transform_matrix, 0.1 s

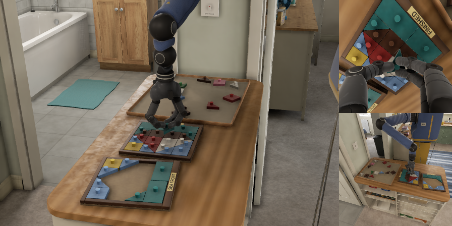R 689 -178 65, 0 0 -100, -84 -55 0, 1, tips 0 -14 159, 15 9 160, -15 10 160. Base. Camera 439 1244 777, 15 -90 -42, -99 -16 -2
matrix: 0.549 -0.836 0.004 0.689 -0.836 -0.549 0.000 -0.178 0.002 -0.003 -1.000 0.065; gripper: 0.001; thumb: 0.000 -0.014 0.159; index: 0.015 0.009 0.160; middle: -0.015 0.010 0.160
base: 0.000 0.000 0.000

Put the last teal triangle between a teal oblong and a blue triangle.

matrix: 0.717 -0.697 0.005 0.698 -0.697 -0.717 0.001 -0.114 0.003 -0.005 -1.000 0.066; gripper: 0.000; thumb: 0.000 -0.012 0.158; index: 0.015 0.007 0.159; middle: -0.015 0.008 0.159
